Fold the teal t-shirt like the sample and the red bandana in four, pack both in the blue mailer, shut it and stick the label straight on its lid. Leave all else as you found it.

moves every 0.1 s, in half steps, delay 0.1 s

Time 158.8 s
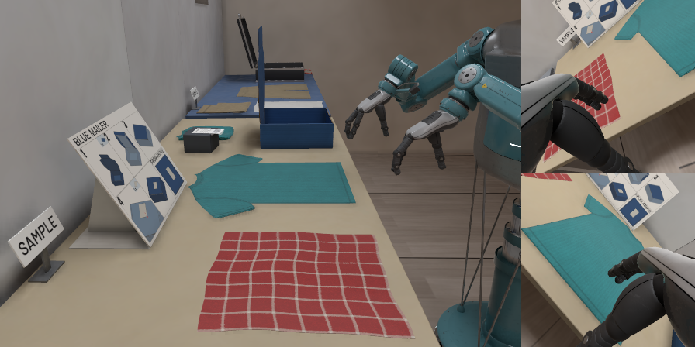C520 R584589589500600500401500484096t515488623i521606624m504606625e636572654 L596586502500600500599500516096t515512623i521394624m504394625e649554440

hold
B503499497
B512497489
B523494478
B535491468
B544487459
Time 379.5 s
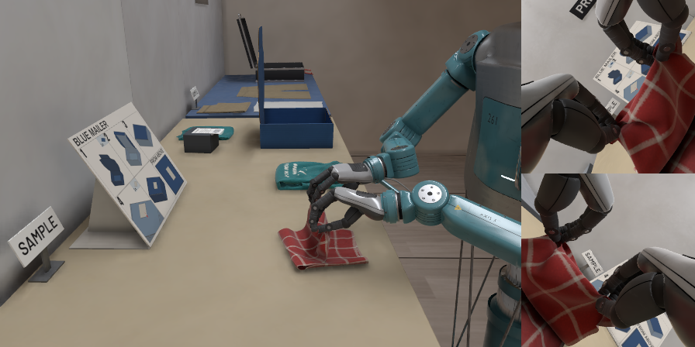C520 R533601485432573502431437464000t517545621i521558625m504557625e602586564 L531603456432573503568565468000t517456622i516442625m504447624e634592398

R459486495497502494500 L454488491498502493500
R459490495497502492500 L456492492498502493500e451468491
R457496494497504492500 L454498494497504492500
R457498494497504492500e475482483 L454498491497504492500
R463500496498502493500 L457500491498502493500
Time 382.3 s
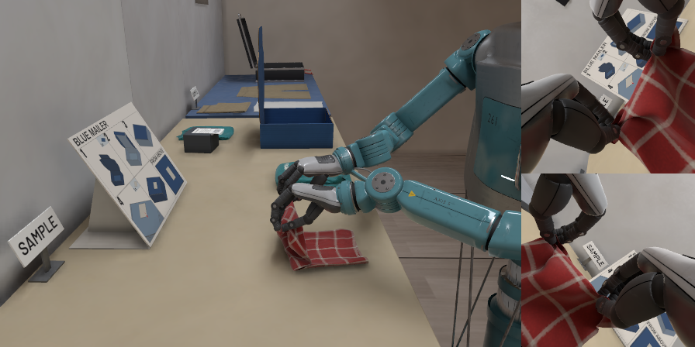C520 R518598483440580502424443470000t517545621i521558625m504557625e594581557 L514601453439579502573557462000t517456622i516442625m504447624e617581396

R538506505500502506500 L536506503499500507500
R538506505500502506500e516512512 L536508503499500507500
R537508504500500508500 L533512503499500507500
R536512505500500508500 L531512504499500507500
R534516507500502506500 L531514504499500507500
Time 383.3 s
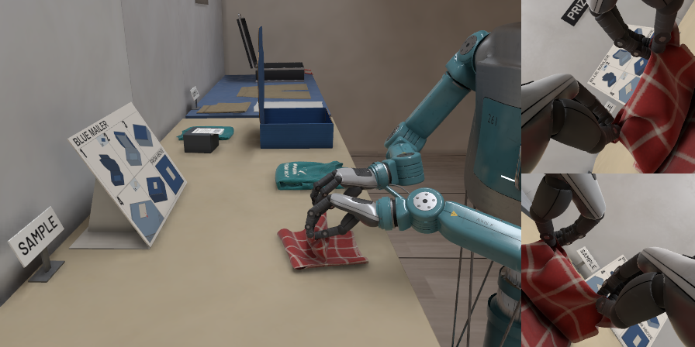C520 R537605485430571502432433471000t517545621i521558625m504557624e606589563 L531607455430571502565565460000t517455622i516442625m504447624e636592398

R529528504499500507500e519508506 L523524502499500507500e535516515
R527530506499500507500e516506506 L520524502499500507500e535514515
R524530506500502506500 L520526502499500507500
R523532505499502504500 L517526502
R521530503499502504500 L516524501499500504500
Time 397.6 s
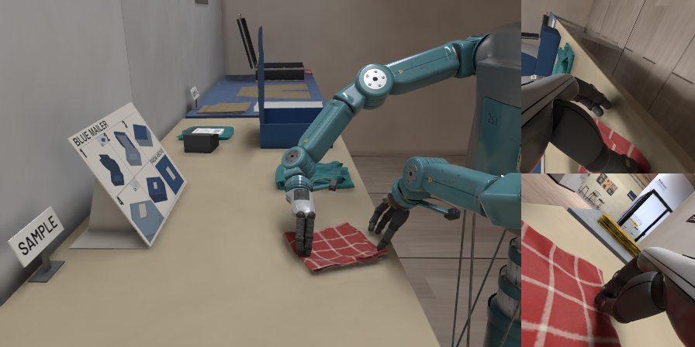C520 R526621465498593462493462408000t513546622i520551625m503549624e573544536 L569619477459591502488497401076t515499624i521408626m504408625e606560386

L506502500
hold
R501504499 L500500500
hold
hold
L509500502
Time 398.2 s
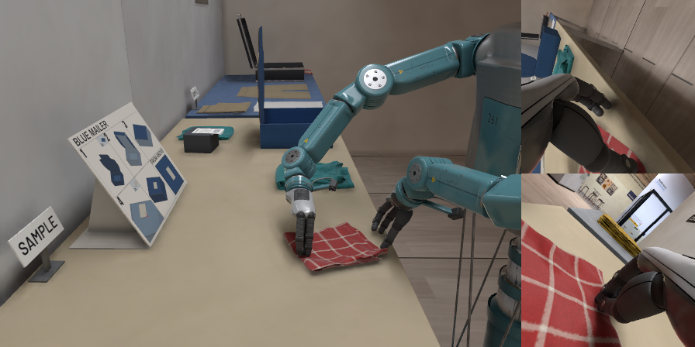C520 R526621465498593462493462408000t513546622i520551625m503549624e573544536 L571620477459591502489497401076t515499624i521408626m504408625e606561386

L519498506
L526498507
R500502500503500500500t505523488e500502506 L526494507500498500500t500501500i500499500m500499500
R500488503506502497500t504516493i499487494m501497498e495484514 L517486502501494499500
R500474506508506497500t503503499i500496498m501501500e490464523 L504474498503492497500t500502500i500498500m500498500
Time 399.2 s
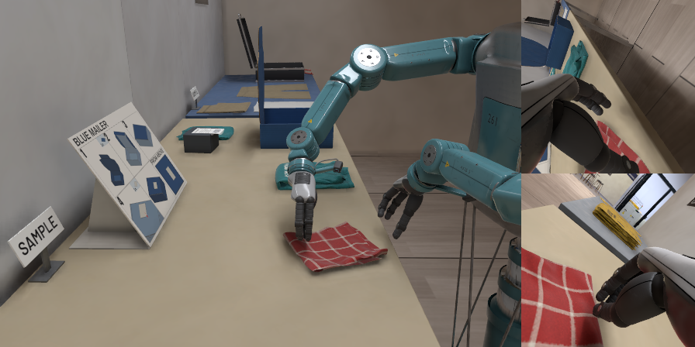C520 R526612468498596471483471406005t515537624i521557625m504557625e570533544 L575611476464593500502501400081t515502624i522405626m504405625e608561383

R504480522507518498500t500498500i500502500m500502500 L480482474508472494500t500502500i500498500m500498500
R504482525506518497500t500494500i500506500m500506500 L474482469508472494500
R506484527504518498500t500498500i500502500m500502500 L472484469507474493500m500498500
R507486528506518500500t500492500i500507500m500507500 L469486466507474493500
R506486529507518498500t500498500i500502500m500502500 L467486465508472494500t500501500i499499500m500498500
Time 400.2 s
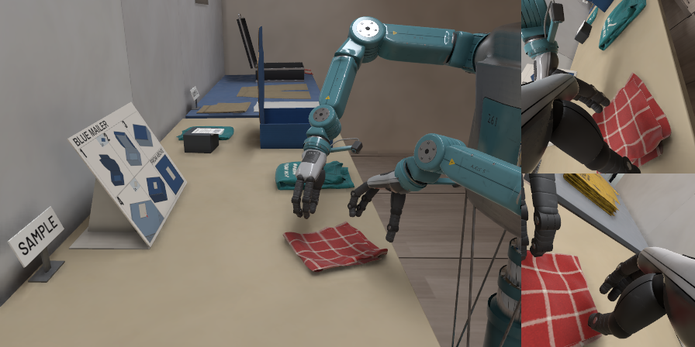C520 R529605482493598484452482414033t515523624i521571625m504571625e571516558 L560603461476597500550512414090t515506624i521400625m504401625e615560375

R505498518506518497500t500498500i500501500m500501500 L468498487507472493500t500502500i500498500m500498500
R505500518504520498500t500493500i500507500m500507500 L470498492505472494500t500501500i500499500
R505500515504522498500t500498500i500502500m500502500 L471500493504472496500t500501500i500499500m500498500e491506513
R506500514504522501500t500493500i500507500m500507500 L473500494503472497500
R506500514504522501500t500498500i500501500m500501500 L471500496503472497500t500502500i500499500m500498500
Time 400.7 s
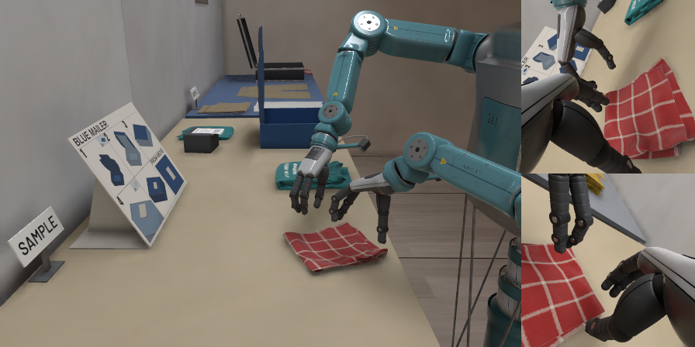C520 R530604487492599489436487424045t515517624i521577625m504577625e572513560 L552603458482598500571513431095t515508624i521398625m504398625e614562377

R506502514503522500500t500493500i500506500m500506500e502502513 L471502496503472497500
R505500513503522500500t501498500i500501500m500501500e501512514 L471502496503472497500i500498500m500498500
R505502513504522498500t501493500i500507500m500507500e501518517 L471502496503472497500t500501500
R505502513504522498500t500499500i500502500m500502500e501522517 L470500497504472496500t500502499i500498499m500498500
R506502511503522500500t500494500i500507500m500507500e501522517 L470504497504472496500
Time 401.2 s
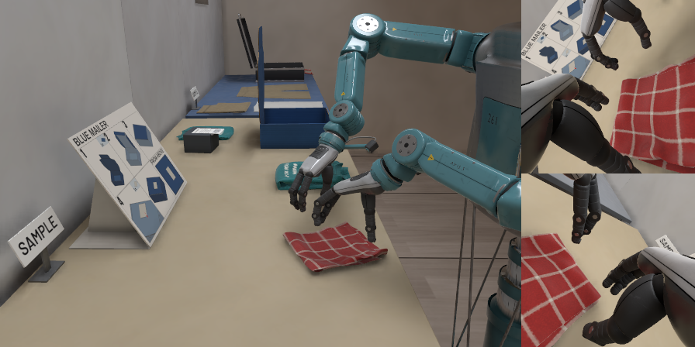C520 R532605491491599494422489438058t515510624i521583626m504583625e572514563 L545603456486599498587512452096t515510624i521396625m504396625e611564383

R506504508503522500500t500498500i500502500m500502500e499526510 L472504499503474497500i500498500m500498500
R503504508503520500500t500493500i500507500m500507500e499518504 L476504500503476497500m500499500
R505502507503516500500t500497500i500502500m500502500e499510499 L477502498501478499500
R502500504503512500500t500493500i500507500m500507500 L482504499501484499500
R501502501501508499500t500489500i500510500m500510500 L487502502503488500500
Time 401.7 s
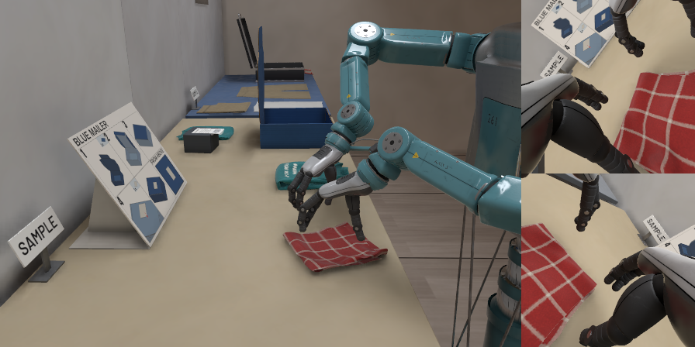C520 R533605493490600498412491453070t515505625i521589626m504589626e572519566 L538604456489599498596510473096t515512623i521394624m504394625e608567389

R501502501500504500500t500485499i500515499m500516500
R503500500500502500500t500487498i500512498 L500500500500498500500
R500500500 L500500500
Rt500497499
hold
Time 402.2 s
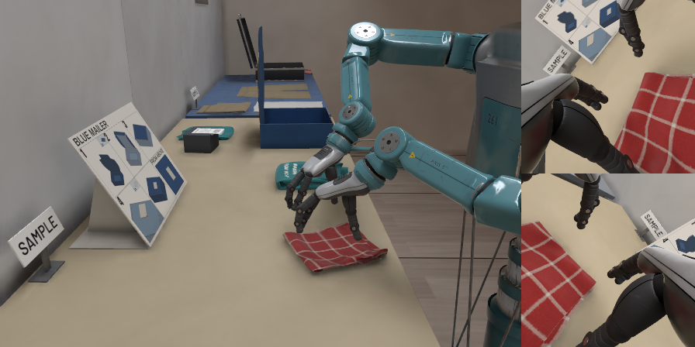C520 R533605493491600499411491456096t515488623i521603625m504605626e572520565 L537605456490599499597510477096t515512623i521394624m504394625e607567391

hold
Ri500504499
hold
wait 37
B500499500
B497493498
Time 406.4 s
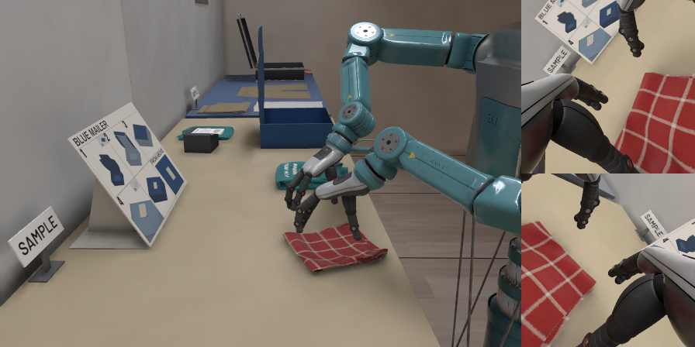C520 R533605493491600499411491456096t515488623i521606624m504606626e572520565 L537605456490599499597510476096t515512623i521394624m504394625e607567391

B493484496
B489474494
B485466491
B482458489
B479452488
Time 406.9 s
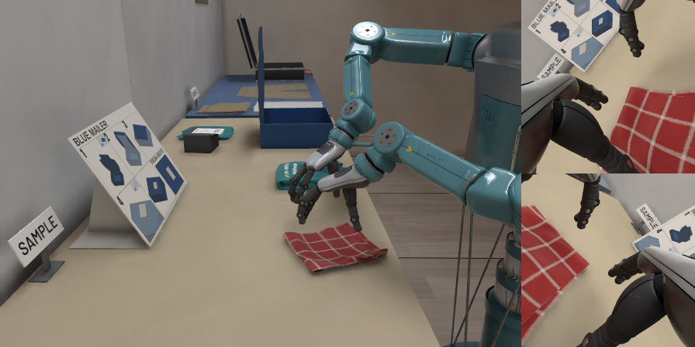C520 R536605506491600499410491457096t515488623i521606624m504606626e577520577 L540605469490599499596510475096t515512623i521394624m504394625e608567402

B476446487
B474442485
B474440485
B473439485
B473439485
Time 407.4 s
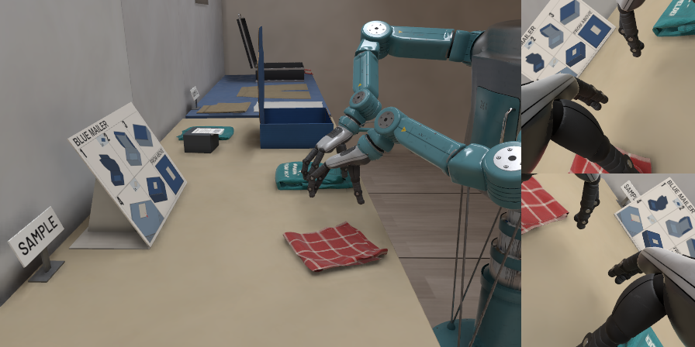C520 R548605544491600500408491462096t515488623i521606624m504606626e592520613 L549605507490599499595510470096t515512623i521394624m504394625e614567437

B474441485
B475444485
B477448486
B480454488
B483461491
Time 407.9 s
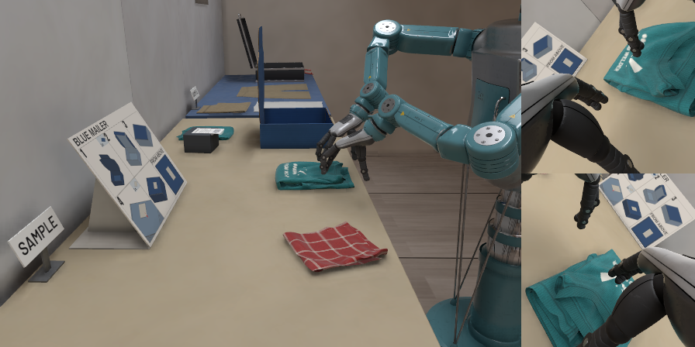C520 R562605584491600500406491467096t515488623i521606624m504606626e610520650 L561605547490599500593510464096t515512623i521394624m504394625e622567473

B487469493
B491478494
B494487496
hold
hold
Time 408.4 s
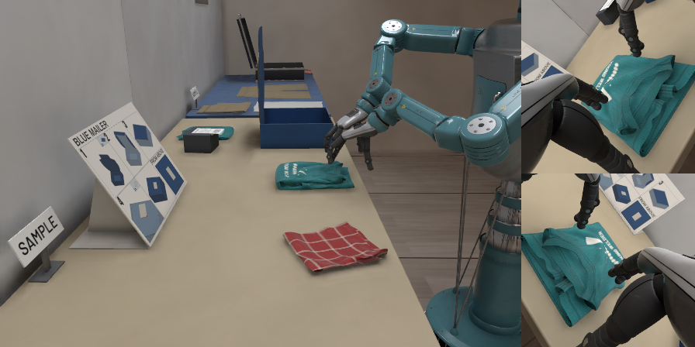C520 R569605603491600500405491470096t515488623i521606624m504606626e619520668 L568605566490599500592510462096t515512623i521394624m504394625e627567490

hold
hold
hold
hold
hold
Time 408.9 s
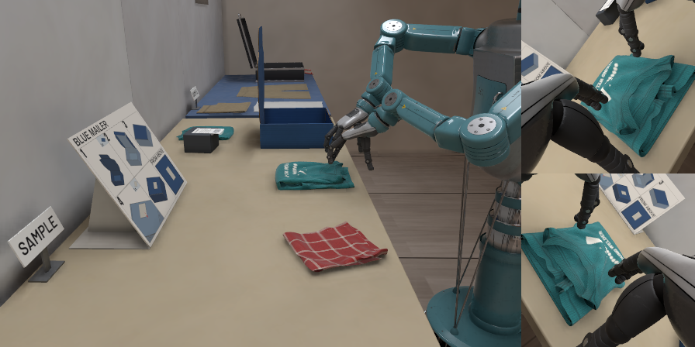C520 R569605602491600500405491470096t515488623i521606624m504606626e619520667 L568605565490599500592510462096t515512623i521394624m504394625e627567490

hold
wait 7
R499504499 L499504499
R497508497500500497500e500512503 L498510496500500497500
R496516496500500494500e499522501 L498518493500500494500
R496520496501500493500e499522499 L498524493500500492500
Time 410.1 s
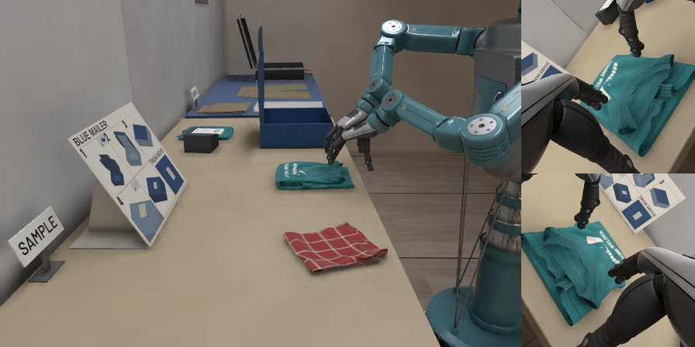C520 R569606602491600500405492470096t515488623i521606624m504606626e619521667 L568606565490600500592509462096t515512623i521394624m504394625e627568490

R497526494500498492500e495518490 L497528494501498490500
R496528496500498492500 L497530494501498490500
R499534499500500492500 L498534496500500492500
R499532499 L499534499500500494500
R499528499500500497500 L500530500500500497500
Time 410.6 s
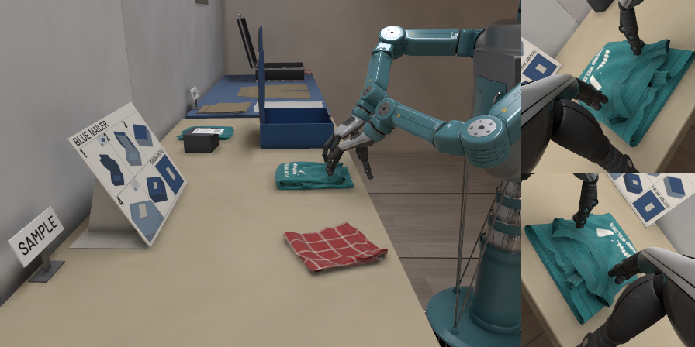C520 R569613601499600500405499469096t515488623i521606624m504606626e618526665 L567613563499600500593501462096t515512623i521394624m504394625e627569491

R500526500 L500526500
R500520500 L499520499
R500514500 L500516500
R500506500m501501500
R500504500
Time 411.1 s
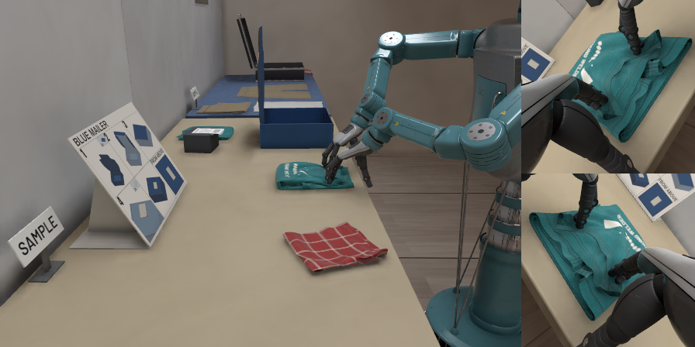C520 R568619601500600500405500469096t515488623i521606624m504606626e618530664 L567619563500600500593501462096t515512623i521394624m504394625e628571492

hold
hold
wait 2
R500506500m500501499 L500506497
Ri500499500 L500508497498500496500
R500506500
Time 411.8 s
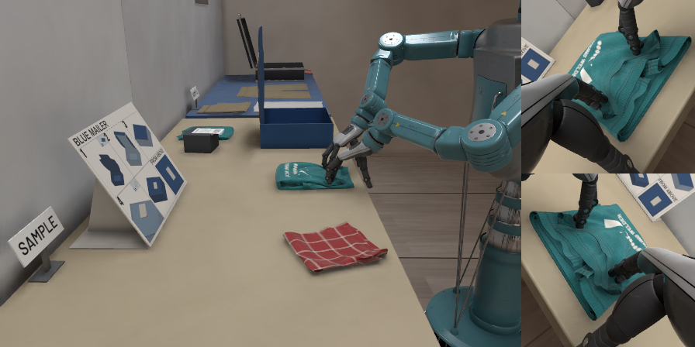C520 R568620601500600500405500469096t515488623i521606624m504606625e618531664 L567619563499600500593501462096t515512623i521394624m504393625e629571492

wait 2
L501504499
Rm500501501
L499506499i500501500
hold
Ri500498500
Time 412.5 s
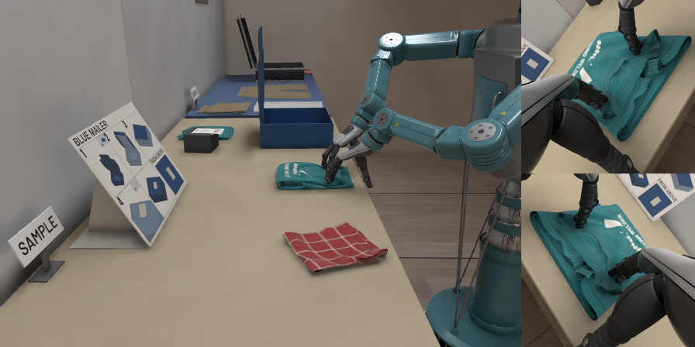C520 R568620601499600500405499469096t515488623i521606624m504607625e618531664 L567619563500600500593500462096t515512623i521394624m504393625e628571492

Ri500497500 L501506499i500501500
Ri500496501 Li500503500
Ri500494502 Li500504501
Ri500493502 Li499505501
Ri500492502 Li499506502
Ri500493502m500500501 Li499508503
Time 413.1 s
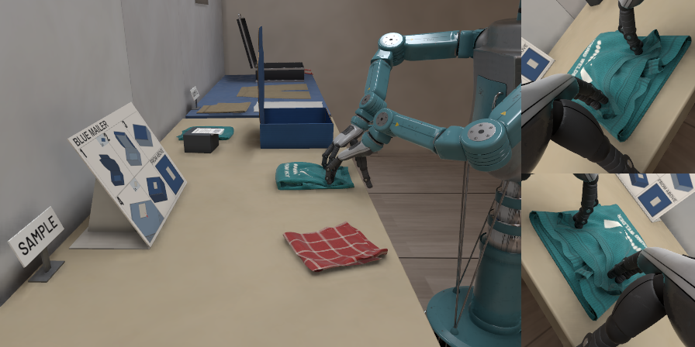C520 R568620601499600500405499469096t515488623i521602625m504606625e618531664 L567619563500600500593500462096t515512623i521396624m504394625e628571492

Ri500493502 Li500509503
R503506500500500500500i500493502m500501500 L504506498499500499500i500508502m500500501
R508506500 L510508498499500501500
R513508501500500503500m500501499 L514510497499500504500
R516508501502500507500 L515510498499500507500
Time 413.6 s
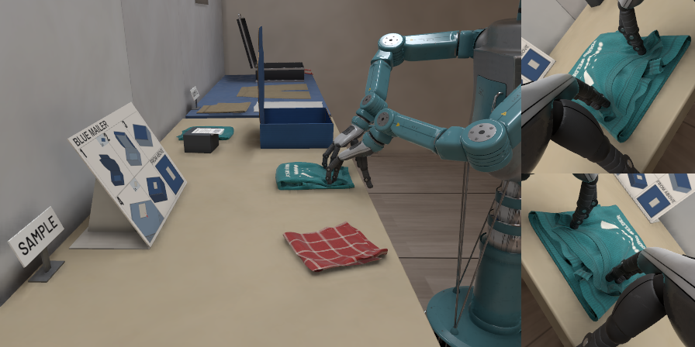C520 R569620601498600500405498469096t515488623i521596627m504607626e618532665 L568619563498600500593502462096t515512623i520403626m504393626e629571491

R517510502501500511500i500497500 L515510498499500510500
R516512501501500517500 L517512499499498516500m500501500
R516512501502500521500i500498500 L517514499500500521500i501503501
R516512501501500523500 L517512499500500524500
R516512501501500523500i500497501 L515512498501500523500
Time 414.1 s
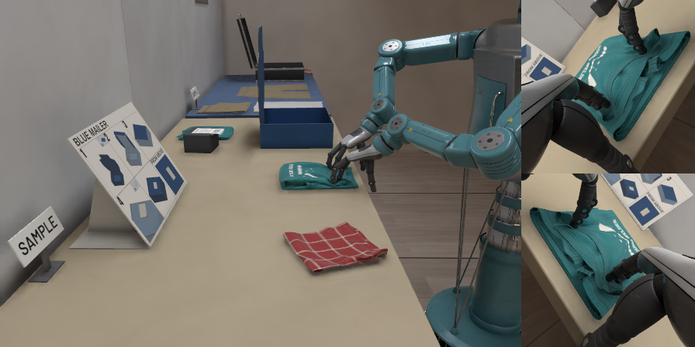C520 R572621601484599501406485469096t515488623i521596626m504607625e620538668 L571621563484599500592515463096t515512623i520403626m504394626e634576488

R514510499501500525500 L514512499501500523500i500503500
R514510499501500525500 L514512499500500524500i500502500
R511510499501500523500 L514512499500500524500i500501500
R510510501501500523500m500499500 L511510499500500521500
R508510500501500523500 L510510501500500521500i500502500
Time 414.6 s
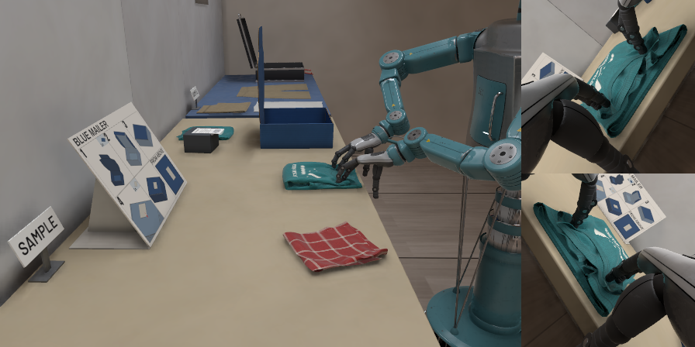C520 R575623601463593501411465469096t515488623i521596627m504607625e623548670 L573623563463593501586535463096t515512623i521403626m504394626e643582486

R508508500501500523500t500501500m500498500 L510510501501500523500t500499501i500504501m500501500
R508508500501500523500m500499500 L510510501501500523500
R508508500501500523500t500502501m500498500 L508510500501500523500t500499501i500504501m500502500
R507510498501500523500 L507512501501500523500i500504501
R507510498500500521500t500502501m500498500 L507512501500500521500t500499501i500505501m500502500
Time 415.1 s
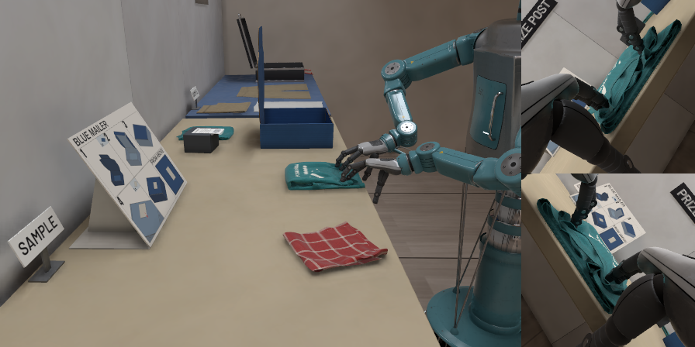C520 R576625601445583502420448469096t515489623i521595627m504605625e626556668 L575625563445584502578552463096t515510624i521404627m504395626e651587487

R507508498499500518500 L507510501499500518500
R507506498501500514500t500502501i501498501m500498501 L507508501501500514500t500497501i500498500m500499500
R506506497502500513500i501499500m500498500 L507506501501500511500t500493502i500498500m499500500
R506506497501500511500t500502500i500503499m500499500 L507504501501500511500t500497501i500497499m500501500
R507506498500500508500t500507502i500501499m500498500 L506502503499500510500t500499500i500499499m500504500
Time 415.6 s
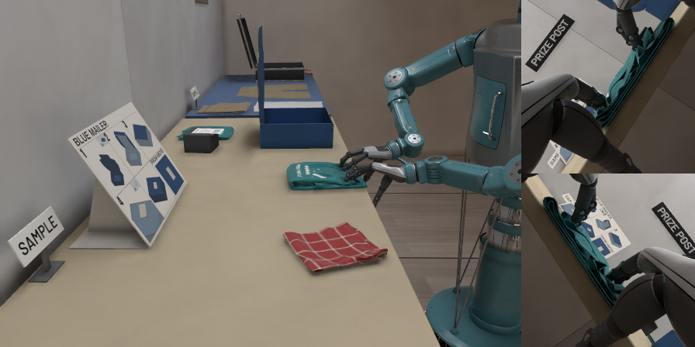C520 R578626600432574502430436468093t515491624i521595627m504602626e628563666 L577627563433574502569563464093t515507625i521402627m504396626e656590488

R507504498500500508500t500502500i500509498m500498500 L506502503500500508500t500499499i500499499
R507502498502500510500t500503500i500506498m500495500 L506500503500500508500m500504500
R504500498500500508500i500500498m500495500 L504500501500500508500t500497500i501502499m500504500
R501500499m500495500 L503500500t500497500m500504500
R500500500t500502499i500499499 Li501494498m500504500
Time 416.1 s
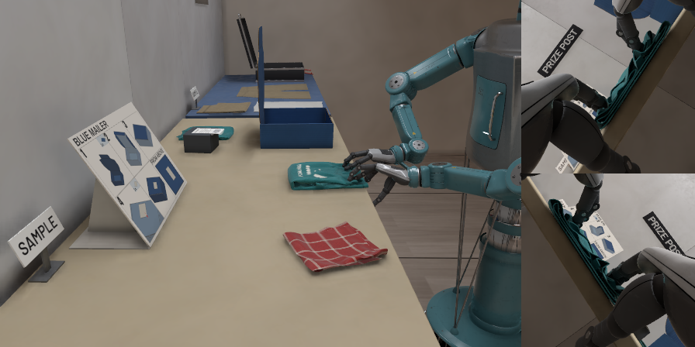C520 R579627600427568503435431468086t515497625i521597627m504598625e630566664 L578627564427568502563569464086t515504624i521404627m504401626e658592489

Rt500503500i500500499 Lt500495501i500496500m500501500
Rt500506501i500499500m500498500 Lt500488501i500503501m500504500
R500502500t500501500i500499500m500499500 L500502500t500500499i500504500m500502500
R500504500t500503500i500499500m500498500 Lt500503499i500501499
R500506500t500507500i500496501m500497500 L500504500i500499499
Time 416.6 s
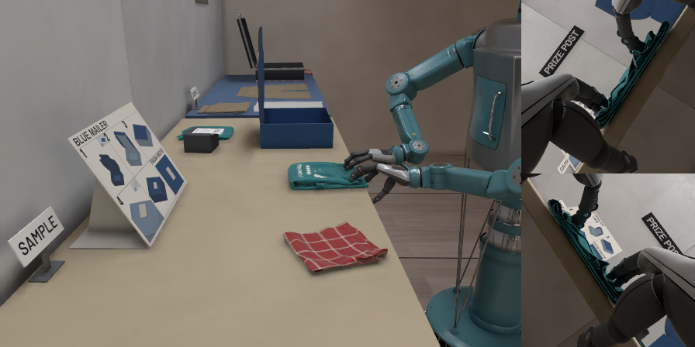C520 R579627600426567503435431468078t515501625i521594626m504594625e630566664 L578627564426567502562569464074t515494625i521405627m504406626e659592489

Rt500499500i501500500m500501500 Li500502500
Rm500501500 Li500503500
Rt500495499
Ri500500499
hold
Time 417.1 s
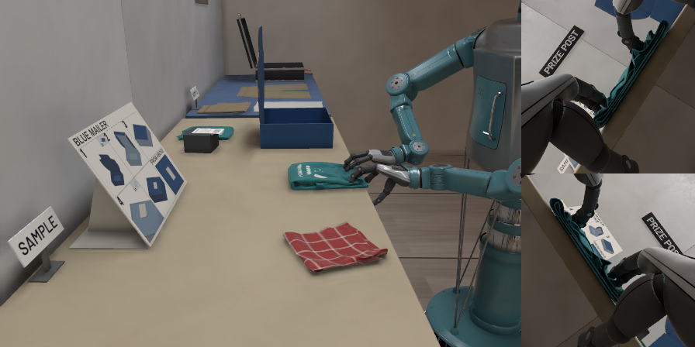C520 R579627600426567502436430468079t515501625i521595626m504594625e630567664 L578627564426567502562569464080t515500624i521405626m504406626e659592490

Rt500498500m500501500 Lt500501500m500499500
R501498499t500499500i500501500 L500498500
R503494500t500497500i500502500m500503500 L500496500t500503500i500499500m500497500
R501492501t500498500i500502501m500502500 L501494499500502500500t500502500i500498500
R500492500t500496500i500503501m500504500 L501494499t500504500i500496500m500496500
R499494501
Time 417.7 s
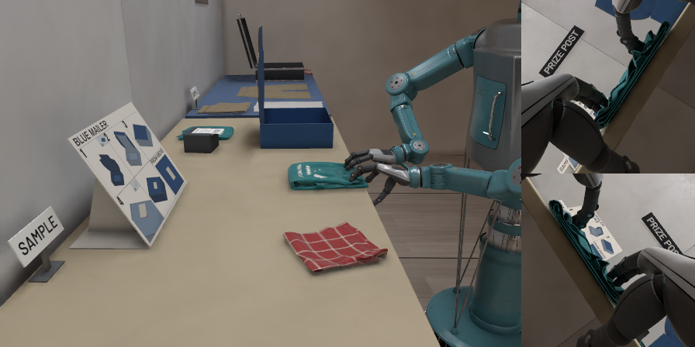C520 R580627600426568502435431468085t515497624i521597625m504596625e630566664 L578626564426568502562569464084t515503624i521404625m504403626e659592489

Rt500496500i500503500m500504500 L497496500501500501500t500504500i500496500m500496500
R496500502 L496498499
R493502502t500496500i500504500m500504500 L493502499t500504500i500496500m500496500
R490502502 L491504498
R492504503t500497499i500503499m500504500 L491504498t500503499i500497499m500496499
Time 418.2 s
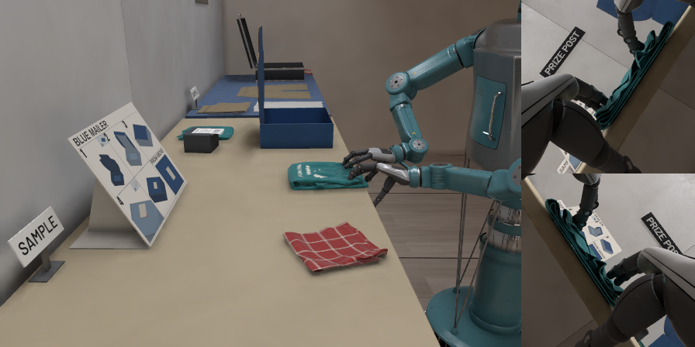C520 R579626600426567503435431468095t515492624i521602625m504601625e630566665 L577626563426567503562570464095t515508624i521398625m504399626e658591489

R493508502 L493506499
R494512500t500498499i500503499m500503500 L494510500
R496514502 L494514500t500501500i500497499m500499500
R497516500 L496516499t500501500
R499514501 L499514499i500497499
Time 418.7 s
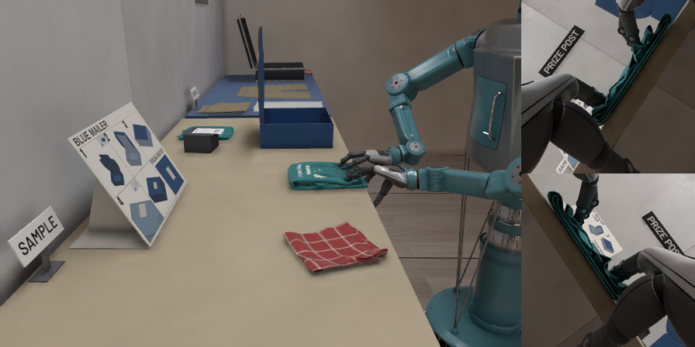C520 R577628601426567503436430468096t515489623i521604625m504606625e630567664 L575628563426567503562570464096t515511623i521397625m504395625e658592490

R500508500 L499510499i500498499m500499500
R500504500 Li500498499
hold
L500502500
hold
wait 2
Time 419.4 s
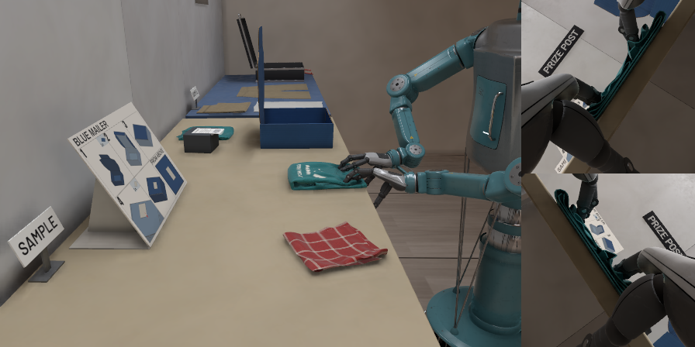C520 R577630601426567502436430468096t515488623i521606624m504606625e631568664 L575630563426567503562570464096t515512623i521395624m504393625e658592490

R497502500501500501500
R497504500i500499500 L499506499499500499500
R497506500 L499508499
hold
L499504501499500499500
Li501500500
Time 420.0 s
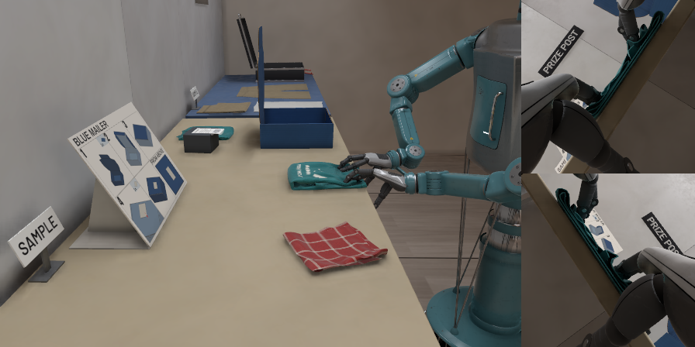C520 R576630601425566503437430468096t515488623i521605624m504606625e631568663 L575630563426567503561570464096t515512623i521394624m504393625e658592491

L499506499
L499506499
R501506501 L500506500
R504506501501500501500i500501500 L504506501499500501500
R510506501500500503500 L508508500i501501500
R511506499500500503500 L511508499500500503500
